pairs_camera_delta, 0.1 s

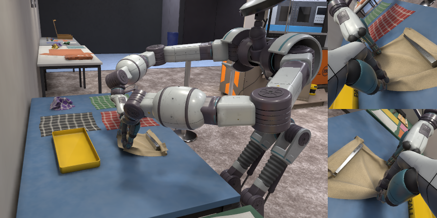R -187 103 1298, -12 96 24, 37 26 -89, 0, tips 19 46 154, 30 61 154, 7 60 154. L -149 146 1185, -15 93 34, 36 37 -85, 0, tips 19 -50 154, 31 -61 155, 7 -62 155. Base. Camera 1433, 4 -94 -33

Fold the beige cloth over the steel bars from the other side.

R: position x=+4 y=-4 z=+0 rotation rx=-0.1 ry=-0.1 rz=+0.3 grip=+1 thumb thumb_x=+6 thumb_y=+36 thumb_z=-16 index index_x=-2 index_y=-22 index_z=-11 middle middle_x=+0 middle_y=-10 middle_z=-6 | L: position x=+4 y=-4 z=+0 rotation rx=-0.3 ry=-0.2 rz=+0.4 grip=+1 thumb thumb_x=+6 thumb_y=-35 thumb_z=-16 index index_x=-3 index_y=+22 index_z=-10 middle middle_x=+0 middle_y=+12 middle_z=-6 | base forward=+0 left=+0 turn_left=+0.0
